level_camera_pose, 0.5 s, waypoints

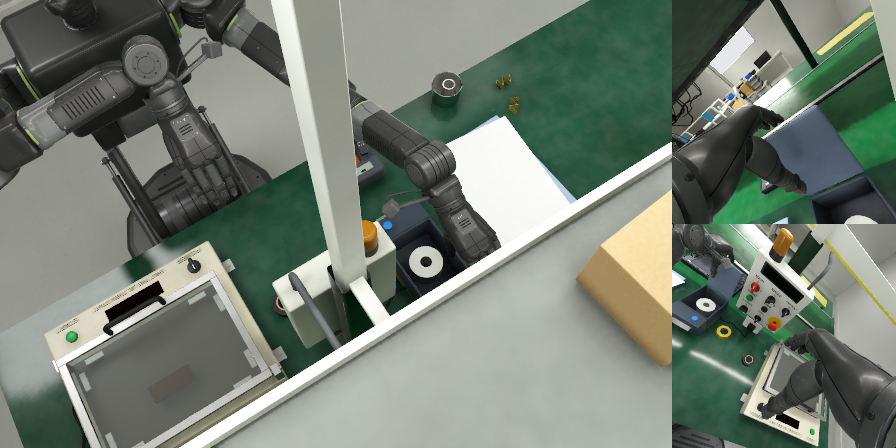R -289 1000 571, 0 100 0, 52 0 -85, 96, tips 15 -12 123, 21 106 124, 4 106 125, -13 107 122, -28 104 102. L 161 1195 437, 18 94 -29, -49 34 80, 96, tips 15 12 123, 21 -105 125, 4 -107 126, -12 -107 122, -28 -105 102. Camera 1401, -7 91 41, 100 8 0
R428750393500600500552500415096t500500500i500500500m500500500r500500500l500500500 L540799359518594471451534580096t500500500i500500500m500500500r500500500l500500500

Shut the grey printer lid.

L532799371517594472451533581096t500500501i500499500
